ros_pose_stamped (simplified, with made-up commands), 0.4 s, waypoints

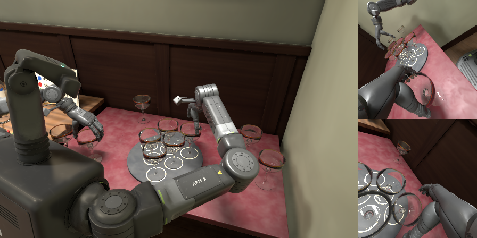R 634 -134 178, 0 0 -100, 78 62 0, 96, tips 16 -19 119, 21 113 120, 3 113 122, -13 113 118, -28 110 98. L 379 245 134, 0 0 -100, -34 94 0, 92, tips 16 9 124, 21 -98 125, 4 -98 125, -13 -93 121, -28 -93 108. Base. Camera -135 -477 742, 74 40 -54, 48 -88 1
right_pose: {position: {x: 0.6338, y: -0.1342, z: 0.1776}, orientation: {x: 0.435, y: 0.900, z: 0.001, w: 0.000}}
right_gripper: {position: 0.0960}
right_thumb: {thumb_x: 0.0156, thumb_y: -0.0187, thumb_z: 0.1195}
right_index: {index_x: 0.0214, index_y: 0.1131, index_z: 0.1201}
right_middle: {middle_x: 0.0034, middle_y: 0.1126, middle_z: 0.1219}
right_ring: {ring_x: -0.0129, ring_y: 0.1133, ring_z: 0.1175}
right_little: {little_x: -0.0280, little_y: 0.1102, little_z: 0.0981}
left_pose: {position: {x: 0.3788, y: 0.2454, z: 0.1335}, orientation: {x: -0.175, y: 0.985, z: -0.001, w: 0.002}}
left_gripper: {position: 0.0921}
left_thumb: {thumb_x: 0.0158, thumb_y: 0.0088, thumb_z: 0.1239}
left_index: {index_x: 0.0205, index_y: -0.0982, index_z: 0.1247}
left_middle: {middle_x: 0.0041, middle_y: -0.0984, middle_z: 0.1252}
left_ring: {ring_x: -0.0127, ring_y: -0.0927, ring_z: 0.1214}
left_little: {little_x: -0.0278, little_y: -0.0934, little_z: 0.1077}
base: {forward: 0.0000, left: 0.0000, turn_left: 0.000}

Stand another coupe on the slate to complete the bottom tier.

right_pose: {position: {x: 0.6775, y: -0.2114, z: 0.1880}, orientation: {x: 0.525, y: 0.851, z: 0.000, w: -0.001}}
right_thumb: {thumb_x: 0.0146, thumb_y: -0.0187, thumb_z: 0.1195}
right_index: {index_x: 0.0214, index_y: 0.1130, index_z: 0.1197}
right_middle: {middle_x: 0.0035, middle_y: 0.1129, middle_z: 0.1223}
right_ring: {ring_x: -0.0128, ring_y: 0.1134, ring_z: 0.1175}
right_little: {little_x: -0.0280, little_y: 0.1104, little_z: 0.0979}
left_pose: {position: {x: 0.4190, y: 0.2154, z: 0.1748}, orientation: {x: -0.255, y: 0.967, z: -0.001, w: 0.000}}
left_gripper: {position: 0.0771}
left_thumb: {thumb_x: 0.0163, thumb_y: -0.0046, thumb_z: 0.1266}
left_index: {index_x: 0.0203, index_y: -0.0908, index_z: 0.1260}
left_middle: {middle_x: 0.0042, middle_y: -0.0948, middle_z: 0.1255}
left_ring: {ring_x: -0.0126, ring_y: -0.0915, ring_z: 0.1215}
left_little: {little_x: -0.0277, little_y: -0.0932, little_z: 0.1080}
